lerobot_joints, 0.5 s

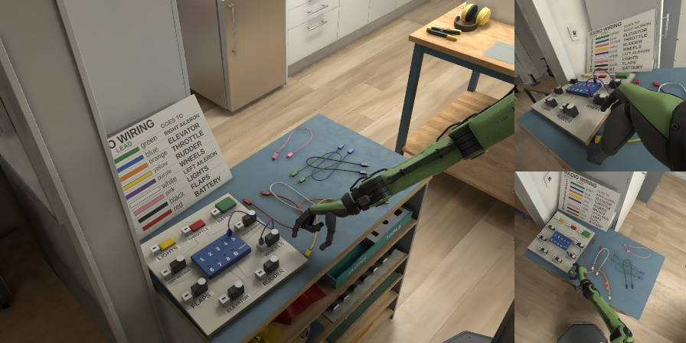R joints -9 34 81 -16 98, 508 -418 931, 66 34 -67, 52 -85 7, 46, tips 15 6 121, 15 90 125, 6 43 74, -10 40 66. Torso joints 886. Base. Camera 975 317 1941, -30 -69 -66, -90 44 -4
{"j1.pos": -9.1, "j2.pos": 34.2, "j3.pos": 81.0, "j4.pos": -16.2, "j5.pos": 97.5, "grip.pos": 48, "thumb_x.pos": 15.3, "thumb_y.pos": 5.9, "thumb_z.pos": 121.0, "index_x.pos": 15.4, "index_y.pos": 90.0, "index_z.pos": 125.1, "middle_x.pos": 6.2, "middle_y.pos": 43.2, "middle_z.pos": 74.0, "ring_x.pos": -9.9, "ring_y.pos": 40.3, "ring_z.pos": 66.1, "t1.pos": 885.8, "forward.pos": 0.0, "left.pos": 0.0, "turn_left.pos": 0.0}

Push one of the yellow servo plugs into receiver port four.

{"j1.pos": -4.9, "j2.pos": 31.9, "j3.pos": 86.6, "j4.pos": -39.8, "j5.pos": 82.5, "grip.pos": 15, "thumb_x.pos": 16.9, "thumb_y.pos": 27.4, "thumb_z.pos": 106.4, "index_x.pos": 17.0, "index_y.pos": 66.7, "index_z.pos": 107.6, "middle_x.pos": 6.0, "middle_y.pos": 43.3, "middle_z.pos": 73.8, "ring_x.pos": -9.9, "ring_y.pos": 40.1, "ring_z.pos": 65.6, "t1.pos": 885.8, "forward.pos": 0.0, "left.pos": 0.0, "turn_left.pos": 0.0}
